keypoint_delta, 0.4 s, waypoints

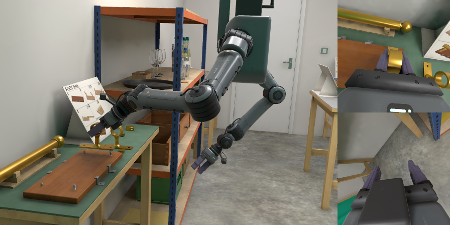R 176 709 1869, -68 72 -13, 46 55 70, 79. L -289 400 1435, -75 65 14, 18 0 98, 30. Base. Camera 1367, 1 21 98, 100 -3 0

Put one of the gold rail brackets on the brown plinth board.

R499500500 L500506500498500488503501513 B500500500
